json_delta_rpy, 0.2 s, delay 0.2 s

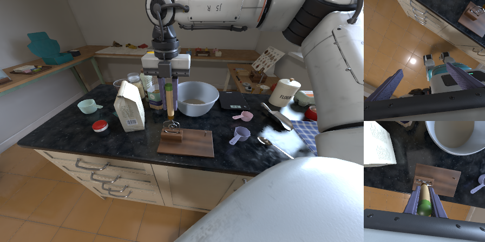R 472 -202 1096, 0 0 -100, -59 -81 0, 25. L 250 174 1312, 0 0 -100, 0 -100 0, 128. Base. Head -32 42. Camera 141 -44 1349, 63 -39 -67, -53 -85 0

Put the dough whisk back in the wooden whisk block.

{"right": {"position": {"x": 0.2, "y": 0.3, "z": -13.8}, "grip": 0.00}}
